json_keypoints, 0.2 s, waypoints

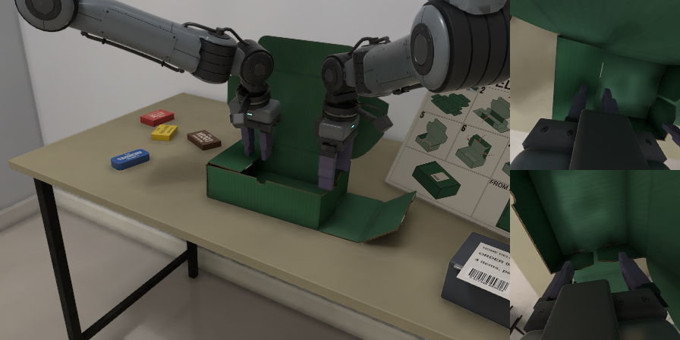R 274 -114 87, 2 0 -100, 100 0 2, 85. L 272 63 97, 22 2 -98, 1 -100 -2, 30. Base. Camera -551 -374 522, 79 42 -45, 48 -88 2
{"right": {"points": [271.7, -113.7, 207.0, 220.9, -113.7, 86.2, 326.2, -114.2, 87.8]}, "left": {"points": [246.2, 60.1, 213.9, 272.6, 37.9, 96.3, 272.1, 87.8, 97.3]}, "base": [0.0, 0.0, 0.000]}

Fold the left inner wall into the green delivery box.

{"right": {"points": [274.4, -112.4, 198.5, 221.2, -112.0, 78.6, 327.2, -112.5, 78.4]}, "left": {"points": [229.6, 65.2, 186.7, 272.7, 60.3, 74.3, 272.6, 82.4, 75.5]}, "base": [0.0, 0.1, 0.000]}
